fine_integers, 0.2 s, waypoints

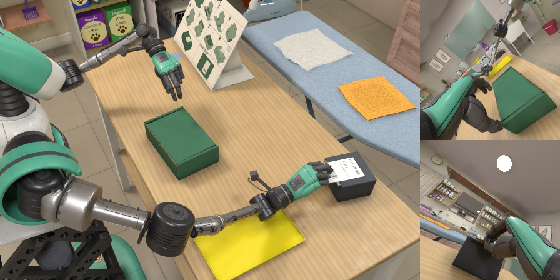R 775 -344 80, 91 2 -41, 41 -10 91, 0, tips 15 43 124, 23 53 125, 6 55 125, -10 40 60, -21 40 54. L 506 134 152, 10 -37 -92, 2 93 -37, 74, tips 15 -2 125, 24 -91 125, 6 -91 125, -10 -40 66, -22 -39 60. Base. Camera 131 -896 1026, 31 63 -71, 88 -47 -3
77459,-34372,8035,15976,14585,10580,0,1492,4309,12411,2318,5346,12490,611,5470,12533,-960,3988,6001,-2077,4041,5431,50584,13364,15203,2,29809,-5708,7415,1490,-203,12473,2391,-9102,12545,611,-9134,12543,-970,-4036,6588,-2155,-3870,5981,0,0,0

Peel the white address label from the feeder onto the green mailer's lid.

77586,-34375,9182,16005,14602,10577,0,1711,6195,11619,2136,4470,12140,529,4384,11970,-960,4088,5701,-2077,4041,5231,50608,13343,15199,2,29812,-5706,7414,1497,-212,12476,2385,-9098,12547,607,-9103,12577,-971,-4037,6602,-2136,-3872,5986,3,-2,-2
